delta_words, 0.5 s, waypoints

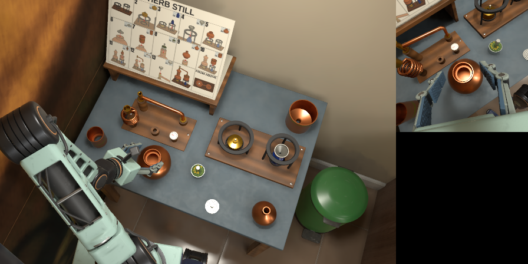R -162 1277 412, 42 79 45, 74 -1 -67, 85. Base. Camera 1416, 0 93 36, 100 0 0

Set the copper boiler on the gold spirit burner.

R right 3 down 13 away 3 tipaway 3 cw 2 tipright 1
